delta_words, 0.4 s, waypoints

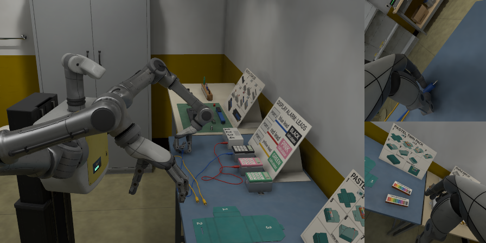R -52 508 844, 0 100 0, 99 0 -15, 104, tips 9 -10 133, 25 112 135, 6 113 135, -11 113 131. L 15 880 1831, -2 97 -24, 100 0 -8, 2, tips 18 -38 122, 19 -66 124, 7 -47 80, -11 -43 71. Base. Camera 886, 1 36 93, 100 -1 0

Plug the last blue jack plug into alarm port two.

R right 0t500500500i500500500m500500500r500500500 L right 1 down 1 tipaway 0 close 2t502484494i503515493m500500497r500500498 B500500500
